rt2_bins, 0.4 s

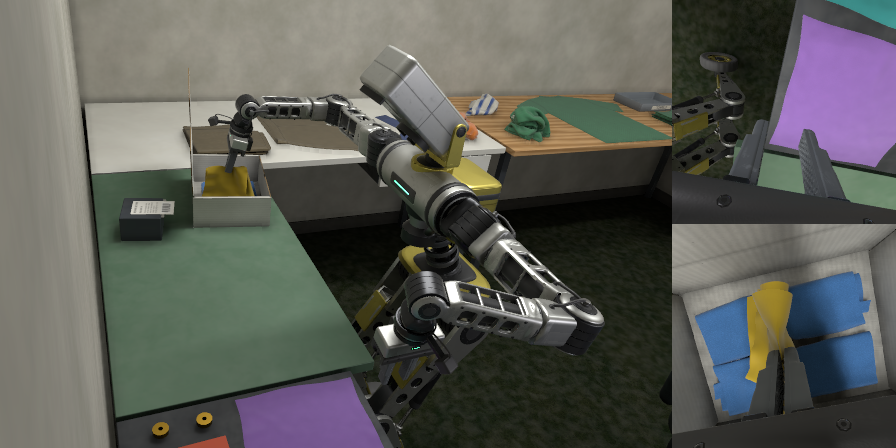R 401 -546 126, 23 -8 -97, -16 -99 4, 4. L 329 423 164, 0 -17 -99, 100 -1 0, 31. Base. Camera 790 1038 895, -38 -78 -50, -92 38 11

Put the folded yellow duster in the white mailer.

0 125 110 112 125 129 128 255 128 128 128 128 128 128 184 128 128 128
